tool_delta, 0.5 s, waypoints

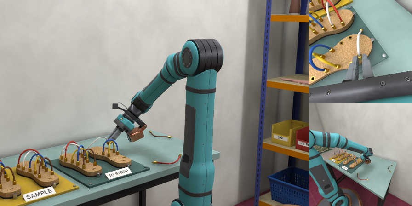R -194 558 1791, -64 73 -24, -39 -4 92, 10. Camera 627, 0 21 98, 100 -1 0

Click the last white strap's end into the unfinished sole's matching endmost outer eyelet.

R494500510500514500490
